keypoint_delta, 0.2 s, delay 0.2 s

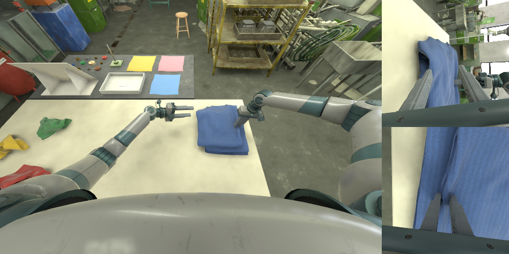R 312 721 463, -19 98 0, -98 -19 0, 20. L -4 668 537, 91 30 29, 28 -95 10, 57. Base. Head 0 58. Camera 1599, 0 85 53, 100 0 0

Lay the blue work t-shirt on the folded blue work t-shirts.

R500501500484499500494498500 L500500500 B500500500
